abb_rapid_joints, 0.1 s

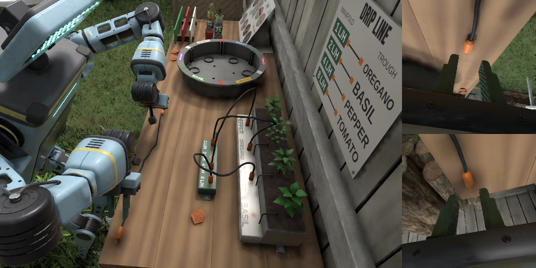R joints 141 40 -118 130 -87 101 -1, 377 -269 69, -3 -52 -85, 100 -6 0, 30. L joints 139 26 -118 122 -87 103 -3, 405 221 65, 5 61 -79, -100 7 0, 30. Torso joints 359. Base. Camera 626 -629 771, -4 71 -71, 100 7 2
T_ROB_R: MoveAbsJ [141.1,39.8,-117.7,130.0,-87.0,100.8,-1.1], vmax, fine, tool0;
T_ROB_R: g_MoveTo 30.3;
T_ROB_L: MoveAbsJ [139.0,26.0,-117.6,122.4,-87.5,103.0,-2.5], vmax, fine, tool0;
T_ROB_L: g_MoveTo 30.3;
Set_torso [359.2];
Set_base [0.0,0.0,0.0];

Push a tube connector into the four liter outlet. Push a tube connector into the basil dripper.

T_ROB_R: MoveAbsJ [139.9,40.3,-118.8,129.9,-88.9,100.0,-1.3], vmax, fine, tool0;
T_ROB_L: MoveAbsJ [138.4,26.6,-119.2,122.4,-89.0,101.8,-2.9], vmax, fine, tool0;
Set_torso [361.3];
Set_base [0.0,0.1,0.0];
